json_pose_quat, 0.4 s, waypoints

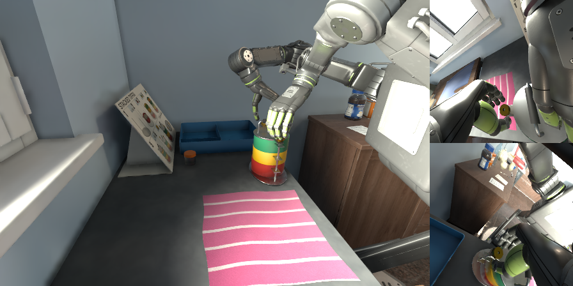R 415 -206 183, 4 0 -100, -98 -18 -4, 33, tips 15 23 124, 21 71 126, 4 71 125, -13 72 122, -28 74 110. L 370 -64 185, -5 -2 -100, -76 -65 5, 34, tips 15 -22 124, 21 -71 125, 4 -72 126, -12 -72 122, -28 -74 109. Base. Camera 456 565 420, 17 -90 -41, -98 -18 -1
{"right": {"position": [0.415, -0.206, 0.183], "rotation": [0.013, -0.769, 0.639, -0.017], "gripper": 0.033, "thumb": [0.015, 0.023, 0.124], "index": [0.021, 0.071, 0.126], "middle": [0.004, 0.071, 0.125], "ring": [-0.013, 0.072, 0.122], "little": [-0.028, 0.074, 0.110]}, "left": {"position": [0.370, -0.064, 0.185], "rotation": [0.021, 0.907, -0.420, -0.016], "gripper": 0.034, "thumb": [0.015, -0.022, 0.124], "index": [0.021, -0.071, 0.125], "middle": [0.004, -0.072, 0.126], "ring": [-0.012, -0.072, 0.122], "little": [-0.028, -0.074, 0.109]}, "base": [0.000, 0.000, 0.000]}

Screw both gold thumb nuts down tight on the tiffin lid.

{"right": {"position": [0.414, -0.205, 0.176], "rotation": [0.018, -0.769, 0.639, -0.018], "gripper": 0.019, "thumb": [0.015, 0.030, 0.124], "index": [0.021, 0.064, 0.125], "middle": [0.004, 0.065, 0.125], "ring": [-0.013, 0.063, 0.122], "little": [-0.028, 0.065, 0.109]}, "left": {"position": [0.370, -0.062, 0.176], "rotation": [0.026, 0.907, -0.420, -0.020], "gripper": 0.022, "thumb": [0.015, -0.029, 0.124], "index": [0.021, -0.066, 0.125], "middle": [0.004, -0.066, 0.125], "ring": [-0.013, -0.062, 0.122], "little": [-0.028, -0.064, 0.109]}}
